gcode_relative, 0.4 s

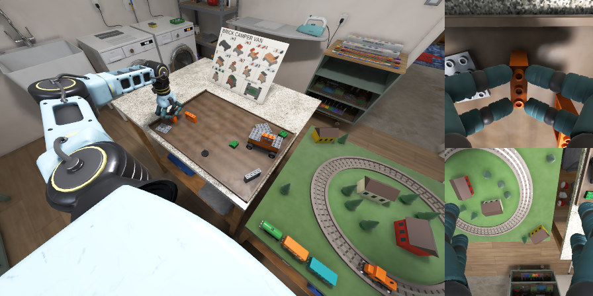R 545 -165 1301, 0 0 -100, 0 100 0, 112, tips 19 -66 131, 19 66 131, -19 66 131, -19 -66 131. L 386 608 916, 0 0 -100, 100 0 0, 10, tips 19 13 109, 19 -13 109, -19 -13 109, -19 13 109. Base. Head 40 53. Camera 110 50 1408, 46 39 -80, 64 -76 0

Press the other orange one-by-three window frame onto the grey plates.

T2 G91 G1 X0.0 Y-1.3 Z5.2 A0.0 B0.0 C0.0 S0.0
T2 M100 (thumb) 0.0 -2.6 -1.8
T2 M100 (index) 0.0 5.7 -3.8
T2 M100 (middle) 0.0 3.3 -3.4
T2 M100 (ring) 0.0 -3.2 -3.3
